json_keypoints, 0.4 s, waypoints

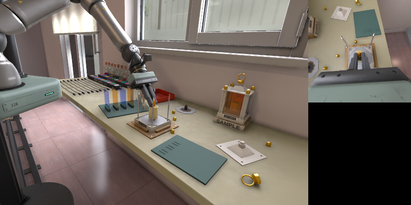R 557 189 841, 55 -34 -76, -53 -85 0, 11. Base. Camera 715 -400 1052, -23 91 -33, 96 26 5
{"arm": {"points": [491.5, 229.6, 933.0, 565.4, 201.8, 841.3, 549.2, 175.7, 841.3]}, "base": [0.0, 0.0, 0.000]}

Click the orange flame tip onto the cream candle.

{"arm": {"points": [491.6, 229.4, 924.2, 562.7, 197.2, 832.5, 552.1, 180.2, 832.5]}, "base": [-0.1, 0.1, 0.000]}
